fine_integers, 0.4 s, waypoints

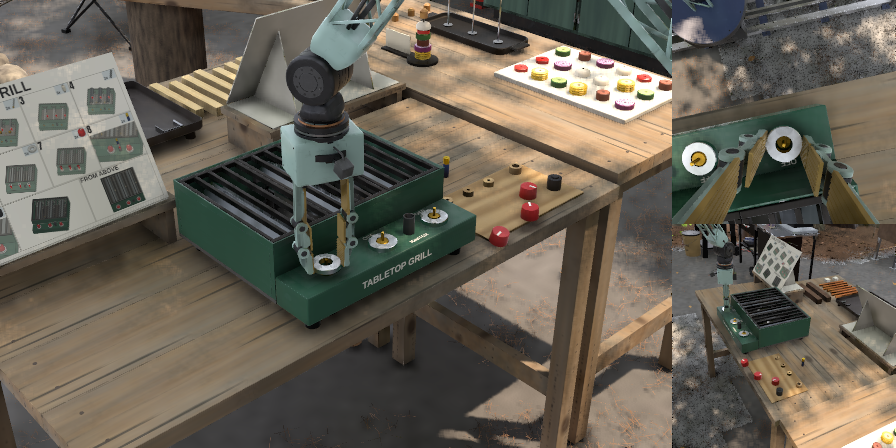R 713 331 123, 0 0 -100, 34 94 0, 53. Base. Camera -402 1243 1043, 66 -55 -51, -65 -76 -2
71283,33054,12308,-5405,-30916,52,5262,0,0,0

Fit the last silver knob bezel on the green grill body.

71238,33076,10985,-5408,-30923,41,4311,4,0,-1
